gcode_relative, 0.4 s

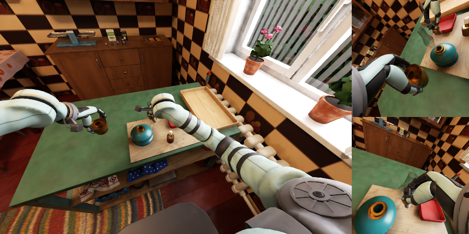R 564 -71 905, 19 36 -91, 94 -35 6, 11, tips 12 27 105, 18 50 106, 3 51 105. L 525 140 943, 0 0 -100, -87 50 0, 51, tips 12 -7 104, 18 -71 105, 3 -70 105. Base. Camera 153 -38 1327, 62 -26 -74, -33 -94 5

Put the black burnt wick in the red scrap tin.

T1 G91 G1 X12.0 Y-40.0 Z-19.0 A-14.6 B4.3 C4.0 S0.0
T2 G91 G1 X0.0 Y0.0 Z0.0 A0.0 B0.0 C0.0 S35.9
